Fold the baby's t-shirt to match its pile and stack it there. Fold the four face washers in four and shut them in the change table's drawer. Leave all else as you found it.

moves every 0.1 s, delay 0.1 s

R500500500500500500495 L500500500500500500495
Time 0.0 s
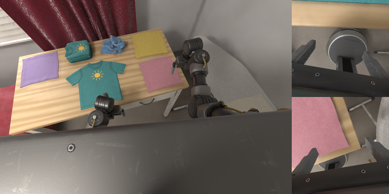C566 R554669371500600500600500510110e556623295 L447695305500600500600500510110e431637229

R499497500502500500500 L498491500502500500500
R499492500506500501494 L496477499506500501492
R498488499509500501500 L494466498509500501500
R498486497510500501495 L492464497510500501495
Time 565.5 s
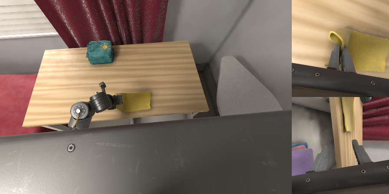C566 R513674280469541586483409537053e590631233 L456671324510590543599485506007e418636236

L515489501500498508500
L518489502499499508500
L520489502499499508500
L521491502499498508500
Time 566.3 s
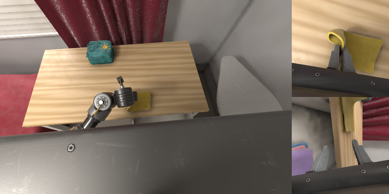C566 R513674280469541586483409537053e590631233 L470663325488590542599508511007e423634256

L520502501499499507500
L520504501499498506500
L520506502499498506500
L520508502500499506500
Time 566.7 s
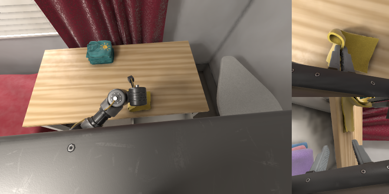C566 R513674280469541586483409537053e590631233 L478664326479589540598517513004e430632264

L520509502500499506500
L519510502499499506500
L519511501499499505500
L518515501499499504500
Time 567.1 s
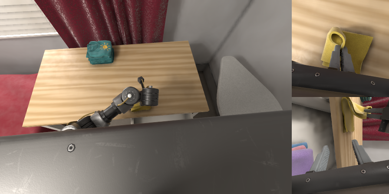C566 R513674280469541586483409537053e590631233 L486667327471587539596525515004e437629272

L518517501500499503500
L516518501500500502500
L513518501500500502500
L510515501
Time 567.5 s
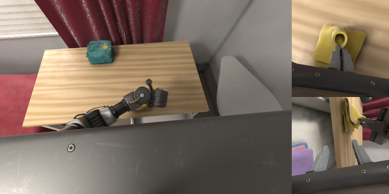C566 R513674280469541586483409537053e590631233 L494674327466586539594530516004e444625278

L508512501
L506508500
L503506500
L501504500
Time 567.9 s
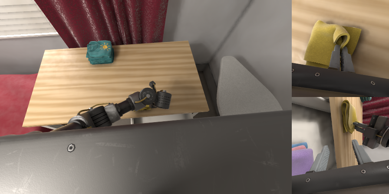C566 R513674280469541586483409537053e590631233 L497679328465585539594531516004e447623281

L500502500
hold
hold
L497500499
L495500498500500500510
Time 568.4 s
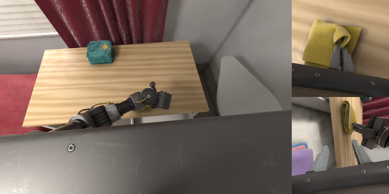C566 R513674280469541586483409537053e590631233 L497680328465585539594531516004e447623281

L496501499500500500504
L500501500500500499509
L503501501500500498500
L505501501500501497514
